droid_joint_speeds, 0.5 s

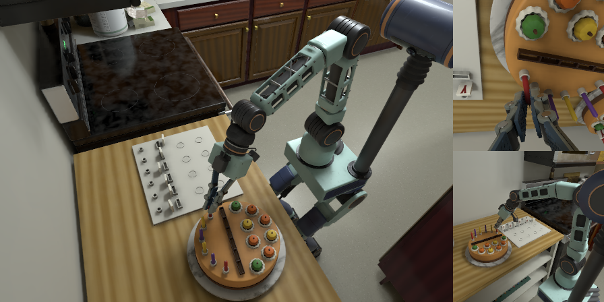R joints -1 2 13 110 8 38 -14, 529 153 1023, 46 21 -86, -40 92 1, 8. Torso joints 229. Base. Camera 672 581 1759, -27 -61 -75, -92 39 1

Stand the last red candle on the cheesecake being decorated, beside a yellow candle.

[0.00, 0.00, 0.00, 0.01, 0.00, -0.01, 0.00, 0.83, 0.000, 0.000, 0.000, 0.000]
